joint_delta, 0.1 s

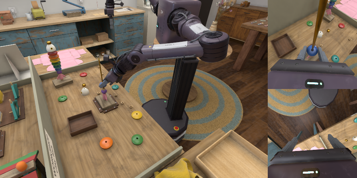R joints -35 138 50 108 -79 36 146, 460 -220 308, 1 -1 -100, -1 100 -1, 110. L joints 57 92 -72 121 -31 -11 -90, 522 340 149, 66 -24 -71, -34 -94 0, 39. Torso joints 721. Camera 434 1017 626, -10 -78 -61, -99 12 0

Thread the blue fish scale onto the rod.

R500499500501500500500500 L480490485488534492481496
